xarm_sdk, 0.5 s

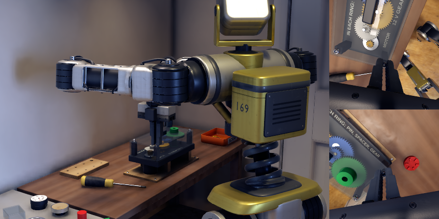R 511 -65 126, 0 0 -100, 99 -12 0, 8. L 345 82 127, 0 0 -100, -87 -49 0, 8. Base. Camera -969 861 600, 83 -51 -24, -52 -85 0
right.set_servo_cartesian([511.2, -65.2, 126.2, -179.9, 0.0, 83.1])
right.set_gripper_position(60)
left.set_servo_cartesian([345.3, 81.8, 126.7, -180.0, 0.1, -61.0])
left.set_gripper_position(59)
base.move(0.0, 0.0, 0.0)

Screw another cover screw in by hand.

right.set_servo_cartesian([511.2, -65.1, 126.2, -179.9, 0.0, 83.2])
right.set_gripper_position(176)
left.set_servo_cartesian([345.2, 81.8, 126.7, -180.0, 0.1, -61.1])
left.set_gripper_position(175)
